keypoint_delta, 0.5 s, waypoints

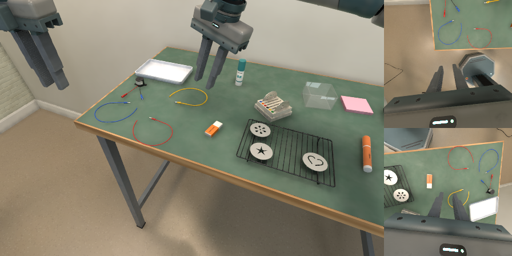R 34 297 496, -20 97 10, -73 -22 64, 30. L -307 251 411, 0 100 -1, 96 0 -28, 30. Camera 428, 0 69 72, 100 0 0

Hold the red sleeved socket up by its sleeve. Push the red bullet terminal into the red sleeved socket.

R454542472410478515468467544 L543539608497499498501499508
